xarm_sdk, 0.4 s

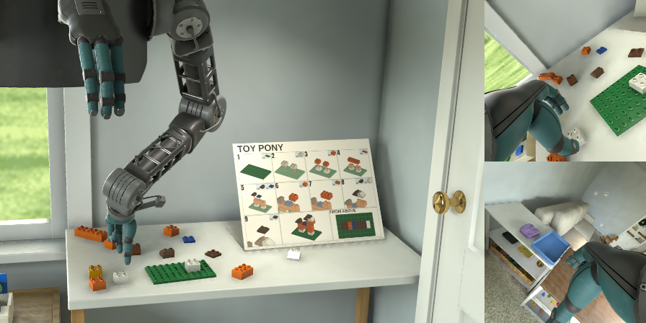R 632 -73 1355, 0 0 -100, 100 0 0, 96, tips 15 -12 123, 21 106 124, 4 106 125, -13 107 122. L -23 132 853, 0 1 -100, 99 -12 0, 56, tips 15 -11 124, 23 -83 126, 7 -82 125, -10 -41 66. Base. Camera 1579 -300 1535, -88 40 -26, 41 91 3
right.set_servo_cartesian([631.9, -72.7, 1355.2, -179.9, 0.0, 90.0])
right.set_gripper_position(850)
right.move_thumb(14.9, -12.0, 123.1)
right.move_index(21.1, 105.6, 124.2)
right.move_middle(3.9, 106.3, 125.3)
right.move_ring(-12.5, 106.7, 121.6)
left.set_servo_cartesian([-22.8, 132.3, 853.1, 179.8, -0.4, 82.9])
left.set_gripper_position(498)
left.move_thumb(14.8, -11.3, 124.5)
left.move_index(23.3, -82.7, 125.6)
left.move_middle(6.6, -82.4, 125.0)
left.move_ring(-9.9, -40.5, 65.7)
base.move(0.0, 0.0, 0.0)

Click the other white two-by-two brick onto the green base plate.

right.set_servo_cartesian([631.9, -72.1, 1355.1, -180.0, 0.0, 90.0])
left.set_servo_cartesian([-23.9, 118.7, 842.0, 179.8, -0.1, 82.2])
left.set_gripper_position(496)
left.move_thumb(14.8, -11.2, 124.5)
left.move_index(23.3, -83.5, 125.5)
left.move_middle(6.1, -82.5, 125.0)
left.move_ring(-9.8, -40.3, 65.4)
base.move(0.1, 0.0, 0.0)
